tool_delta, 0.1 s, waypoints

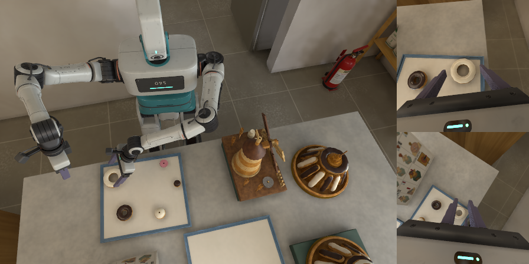R -475 890 283, -21 97 -15, -58 0 81, 32. L -372 1132 353, -53 82 -19, -35 -1 94, 105. Base. Camera 1204, 1 89 45, 100 -2 0

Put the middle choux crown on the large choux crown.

R500500500 L501498511500501500500 B500500500
